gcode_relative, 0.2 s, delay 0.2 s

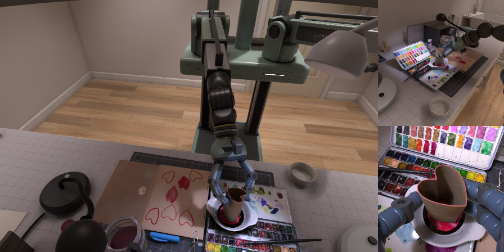R 802 -21 97, 72 25 -65, 35 -94 3, 39, tips 0 -28 145, 12 28 147, -12 28 146. L 549 346 312, 58 -80 -15, -80 -59 4, 126, tips 0 75 145, 12 -74 147, -12 -74 147. Camera 1103 -85 561, -76 -13 -64, -17 99 0

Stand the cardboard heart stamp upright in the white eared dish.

T1 G91 G1 X0.0 Y0.0 Z0.0 A0.0 B0.0 C0.0 S57.4
T1 M100 (thumb) 0.0 -5.8 0.0
T1 M100 (index) 0.0 5.8 0.0
T1 M100 (middle) 0.0 3.9 0.1
